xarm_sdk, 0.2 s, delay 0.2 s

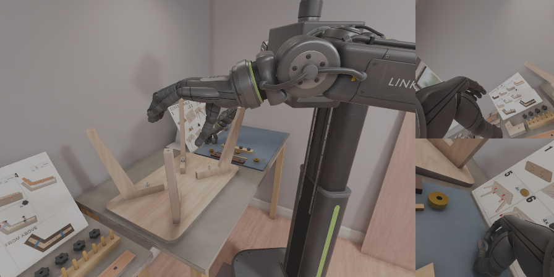R 295 -575 7, 2 0 -100, 100 -1 2, 10, tips 15 23 90, 15 53 92, 5 37 55, -8 34 49, -18 33 45. L 419 380 480, 50 -15 -85, -81 26 -52, 67, tips 12 1 105, 17 -79 106, 3 -79 105, -11 -79 102, -23 -80 90. Base. Camera 394 726 605, -6 -92 -39, -100 7 -1
right.set_servo_cartesian([295.4, -575.0, 6.9, 179.1, 0.0, 89.7])
right.set_gripper_position(101)
right.move_thumb(14.7, 23.0, 90.5)
right.move_index(14.9, 53.5, 91.7)
right.move_middle(5.4, 36.9, 54.6)
right.move_ring(-8.3, 33.6, 49.5)
right.move_little(-18.0, 33.1, 44.8)
left.set_servo_cartesian([418.6, 379.9, 479.7, -148.6, 0.2, -107.5])
left.set_gripper_position(704)
left.move_thumb(12.3, 0.6, 104.6)
left.move_index(17.5, -78.7, 105.8)
left.move_middle(3.0, -78.9, 105.1)
left.move_ring(-10.8, -78.8, 102.4)
left.move_little(-23.0, -80.1, 89.8)
base.move(0.0, 0.0, 0.0)

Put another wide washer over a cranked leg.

right.set_servo_cartesian([298.5, -560.6, 52.1, 179.1, 0.0, 89.7])
right.set_gripper_position(0)
right.move_thumb(14.3, 25.2, 89.0)
right.move_index(15.7, 48.7, 89.2)
right.move_middle(5.4, 36.9, 54.4)
right.move_ring(-8.3, 34.6, 48.4)
right.move_little(-18.0, 34.1, 43.8)
left.set_servo_cartesian([419.2, 379.5, 479.7, -148.6, 0.3, -107.5])
left.set_gripper_position(705)
left.move_thumb(12.5, 1.0, 104.6)
left.move_index(17.4, -79.1, 105.8)
left.move_ring(-10.8, -78.8, 102.3)
left.move_little(-23.1, -79.7, 89.9)
